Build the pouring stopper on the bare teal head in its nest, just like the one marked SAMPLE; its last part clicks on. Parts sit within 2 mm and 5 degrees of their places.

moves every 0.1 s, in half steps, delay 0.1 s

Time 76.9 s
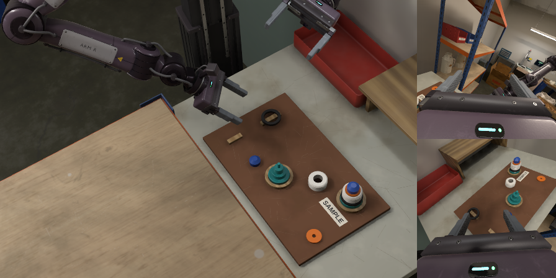C554 R494823507571570490480506402077e375743515 L519762505437507422425469558110e522763619

R554564553500504530500
R552564548499504529500
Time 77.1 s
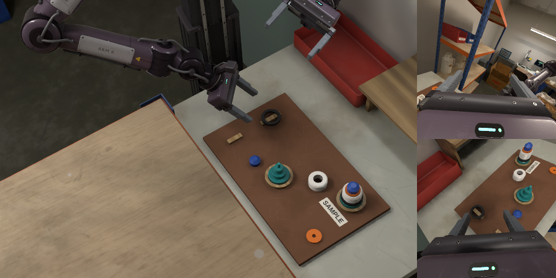C554 R498829512565575489479504402077e378748516 L519762505437507422425469558110e522763619

R545560539499502524500
R535552528500500521500e563546504
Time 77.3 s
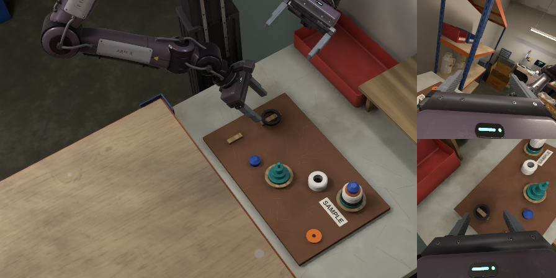C554 R504836517557581488478502403077e386757520 L519762505437507422425469558110e522763619

R524538515500500513500e547526488
R512526507e527512487
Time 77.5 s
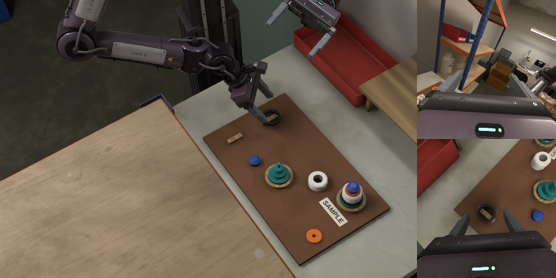C554 R508842519550586488477500403077e396764520 L519762505437507422425469558110e522763619

R503514504e511504492
hold
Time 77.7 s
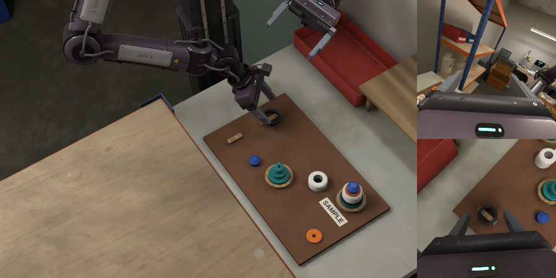C554 R509844519550586488477500403077e397764519 L519762505437507422425468558110e522763619

R499498502
hold
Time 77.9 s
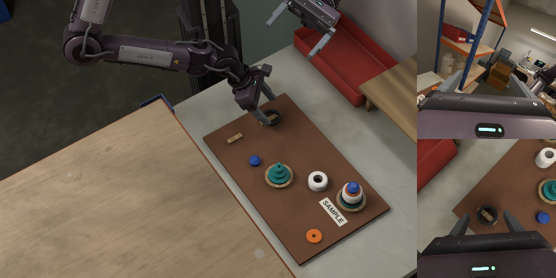C554 R509844519550586488477500403077e397764519 L519762505437507422425469558110e522763619

hold
hold
R504514500
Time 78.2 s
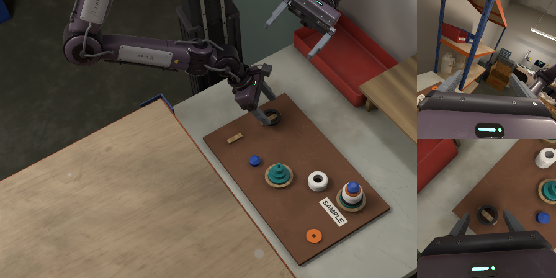C554 R509844519550586488477500403077e397764519 L519762505437507422425469558110e522763619

R508526497500502500500
R508524497
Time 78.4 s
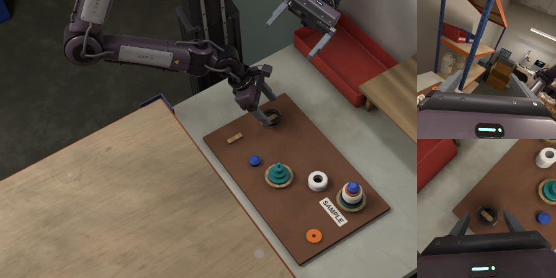C554 R510846519550586488477500403077e399766519 L519762505437507422425468558110e522763619

R507516499500500500460
R504510500500500500460
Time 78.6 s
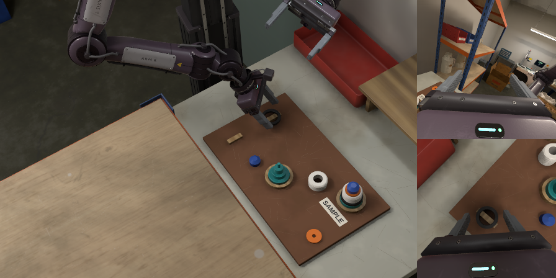C554 R510848519550586488477500403077e400766519 L519762505437507422425468558110e522763619

R502504501500500500460e505500491
Re501498489
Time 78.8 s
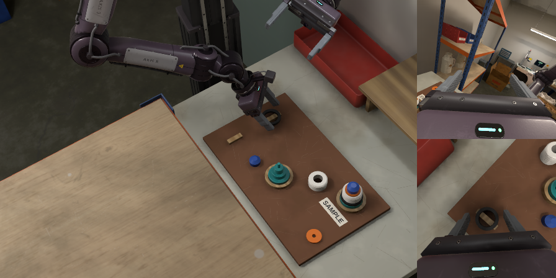C554 R511850518550586488477500403076e401766519 L519762505437507422425468558110e522763619

R497500501500500500460
R498500504500500500490
